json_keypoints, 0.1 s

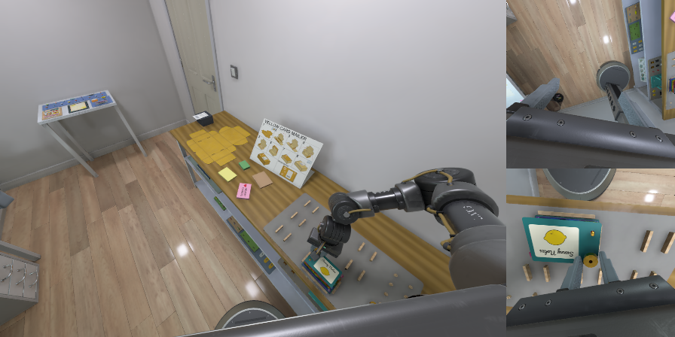R 334 -302 86, 0 0 -100, 64 77 0, 31. L 349 468 570, 0 0 -100, 0 -100 0, 110. Base. Head -7 46. Camera 130 -10 820, 69 -9 -72, -12 -99 0
{"right": {"points": [334.2, -301.9, 205.8, 317.5, -321.4, 85.9, 350.2, -282.1, 85.8]}, "left": {"points": [348.7, 468.1, 689.8, 348.7, 403.0, 569.9, 348.7, 533.0, 569.8]}, "base": [0.0, 0.0, 0.000], "head": [-0.124, 0.802]}

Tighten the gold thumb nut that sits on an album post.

{"right": {"points": [333.6, -301.8, 206.1, 320.5, -317.4, 86.1, 346.7, -285.9, 86.2]}, "left": {"points": [348.6, 468.0, 689.9, 348.7, 402.9, 569.9, 348.6, 532.9, 569.8]}}
